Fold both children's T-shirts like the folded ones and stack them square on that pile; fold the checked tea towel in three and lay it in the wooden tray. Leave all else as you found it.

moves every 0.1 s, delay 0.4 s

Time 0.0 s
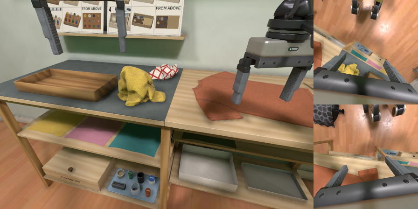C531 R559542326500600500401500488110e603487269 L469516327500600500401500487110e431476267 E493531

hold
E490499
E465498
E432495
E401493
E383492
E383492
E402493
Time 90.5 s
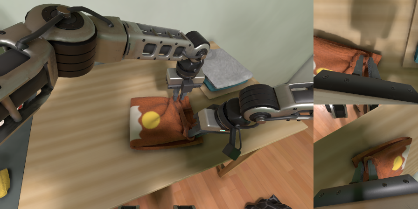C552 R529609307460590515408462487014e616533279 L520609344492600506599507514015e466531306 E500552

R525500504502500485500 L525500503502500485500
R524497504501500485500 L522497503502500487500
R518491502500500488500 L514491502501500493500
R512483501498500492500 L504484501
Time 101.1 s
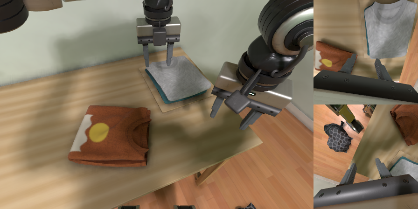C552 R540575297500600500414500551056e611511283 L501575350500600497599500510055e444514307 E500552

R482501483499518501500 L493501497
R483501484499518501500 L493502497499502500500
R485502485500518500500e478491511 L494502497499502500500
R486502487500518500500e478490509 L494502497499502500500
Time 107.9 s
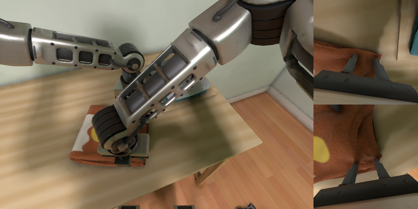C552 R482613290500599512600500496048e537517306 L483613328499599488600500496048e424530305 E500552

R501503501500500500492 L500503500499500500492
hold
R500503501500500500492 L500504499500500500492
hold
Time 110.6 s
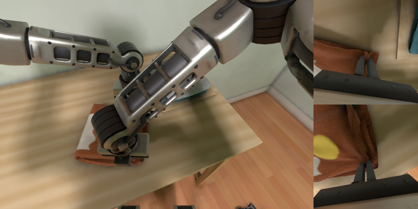C552 R482612290500599512600500496007e537516306 L483612327500599488600500496010e423530305 E500552

R499489500500500499500 L498489500
hold
L500500500499500500500
hold
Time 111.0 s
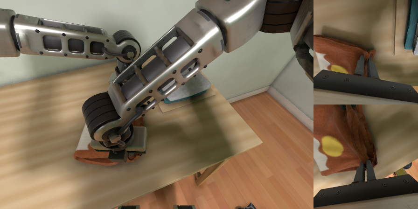C552 R481604290500599512600500496007e539512305 L481604327499599488600500496010e421526304 E500552

L501501500
hold
hold
hold
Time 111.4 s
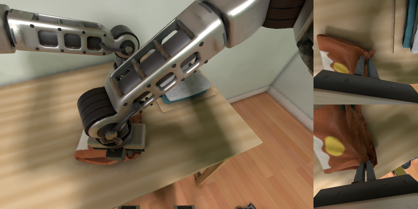C552 R481602290501599512600499496007e539511305 L481602327499599487600500496010e420524304 E500552

R496494500 L497494501
R492487500 L494486501
R488479500 L491479501
R486475500 L489475501
R485473501500500501500 L488473501500499500500
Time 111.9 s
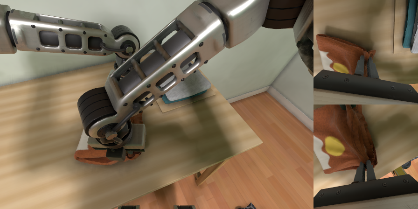C552 R481602290501599512600499496007e539511305 L481602327499599487600500496010e420524304 E500552

R485472501 L486472501
R485472500 L485472500
R484472500500499500500 L484472501500499500500
R483472501500498500500 L482472501
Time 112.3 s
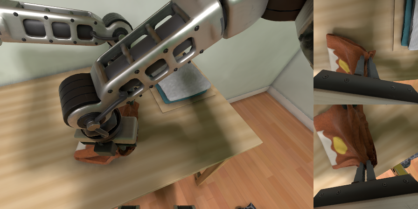C552 R476594291501599512600499496007e537507304 L477594328499599487600500496010e416520302 E500552

R482471501500498500500 L479471501500498500500
R482471501500498500500 L479471501500498500500
R484473501500497500500 L481473501500498500500e488486488
R489477500500497500500 L487477501500497500500
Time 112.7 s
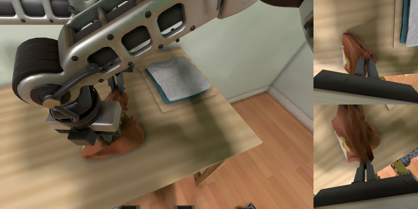C552 R470582291500599512600500496007e535503302 L471582328500599488600500497010e410515299 E500552

R495481500500496500500 L492481501500495500500
R502485502500492500500 L499485501500492500500
R509487503500489501500 L504487502500489500500
R518489505500488500500 L508488503500488500500
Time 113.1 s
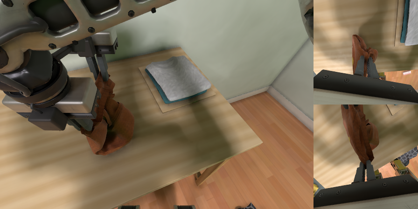C552 R462569291500599512600500500007e531499299 L463569328500599488600500500010e404509293 E500552

R524489506500487500500 L511488505500487500500
R529490508500487500500 L513490506500487500500
R533491510500487500500 L515491506500487500500
R535492511500487500500 L516492507500487500500
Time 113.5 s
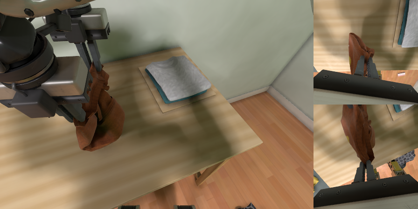C552 R463562292499599512599500511007e534497299 L461562329502599488599500511010e403506292 E500552

R537492512500488500500 L517492507500487500492
R537493513500488499500 L517493507500488500500
R537494514500487499500 L517494506500487500500
R534496514500487500497 L516495506500487500500
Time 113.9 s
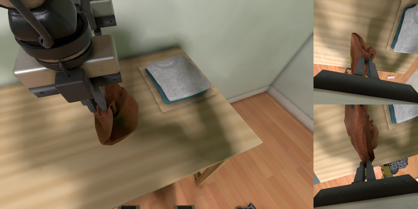C552 R475558295496599512596500529006e548496301 L467558331504599489596500530010e407504294 E500552

R531497514500487500500 L515497505500487500500
R527498514500487499500 L514498505500487500500
R524498515500488499500e525505495 L513498504500487500500
R523499515500488500500e524505494 L512498503500487500500
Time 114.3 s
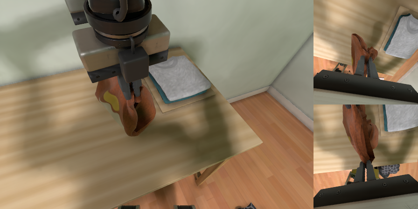C552 R490554301494599511588500547006e565497302 L474555334506599490588500547009e413502296 E500552

R523499515500487500500 L512499502500487500500
R522499515500487499500 L512499502500487500500
R521498515500487499500 L512499502500487500500
R521499515500487500500 L512499502500487500500
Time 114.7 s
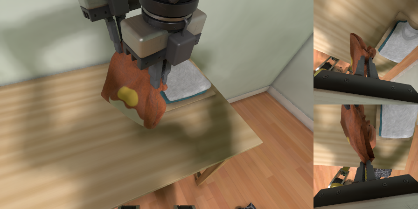C552 R503554307492599510578500562006e579501300 L480554336507599491578500563009e418500298 E500552

R522499516500487500500 L512499502500488500500
R522499516500487500500 L512499502500487500500
R521499515500487500500 L511499502500487500500
R520500515500487500500 L512499501500487500500
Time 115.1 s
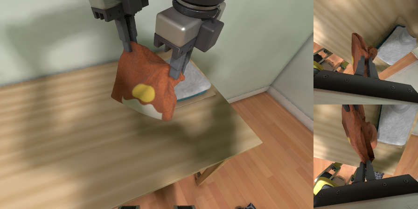C552 R511553313491599508567500574006e588504298 L485553337509599492566500575009e422499299 E500552

R520500515500487500500 L512499501500487499500
R520499515500487500500 L512500501500487499500
R519499515501487499500 L512500501500487500500
R518500515501487499500 L512500501500487500500
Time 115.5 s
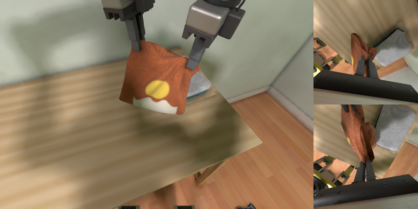C552 R521553320489599506550500587006e595508295 L490553338510599494549500587008e426498300 E500552

R518500515500487500500 L512499500500488500500
R517500515500488500500 L512499501500487500500
R516500514500488500500 L512500501500487500500
R515500514500487500500 L512500501500487500500
